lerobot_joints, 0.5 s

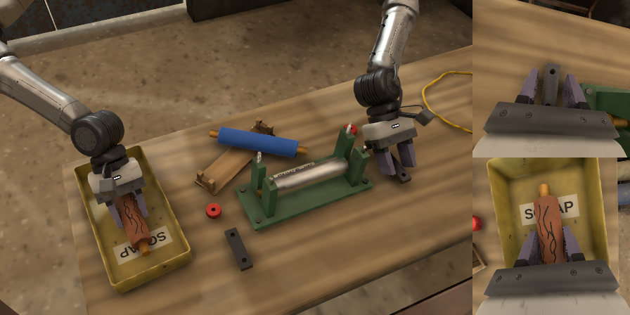R joints 65 58 -85 95 -134 46 49, 612 -352 33, 61 5 -79, 8 -100 0, 40. L joints 64 34 -82 79 25 -51 -114, 711 211 35, 76 0 -66, 0 -100 0, 44. Torso joints 339. Base. Camera 1078 -319 738, -58 24 -78, 38 93 0
{"right_j1.pos": 64.7, "right_j2.pos": 57.8, "right_j3.pos": -85.3, "right_j4.pos": 95.5, "right_j5.pos": -134.1, "right_j6.pos": 45.8, "right_j7.pos": 49.4, "right_grip.pos": 42, "left_j1.pos": 64.1, "left_j2.pos": 34.0, "left_j3.pos": -81.9, "left_j4.pos": 79.4, "left_j5.pos": 25.5, "left_j6.pos": -50.6, "left_j7.pos": -113.9, "left_grip.pos": 46, "t1.pos": 339.0, "forward.pos": 0.0, "left.pos": 0.0, "turn_left.pos": 0.0}

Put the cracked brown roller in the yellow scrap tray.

{"right_j1.pos": 64.6, "right_j2.pos": 57.7, "right_j3.pos": -85.3, "right_j4.pos": 95.4, "right_j5.pos": -134.2, "right_j6.pos": 45.8, "right_j7.pos": 49.5, "right_grip.pos": 59, "left_j1.pos": 64.1, "left_j2.pos": 34.0, "left_j3.pos": -81.9, "left_j4.pos": 79.4, "left_j5.pos": 25.5, "left_j6.pos": -50.6, "left_j7.pos": -113.9, "left_grip.pos": 46, "t1.pos": 339.0, "forward.pos": 0.0, "left.pos": 0.0, "turn_left.pos": 0.0}
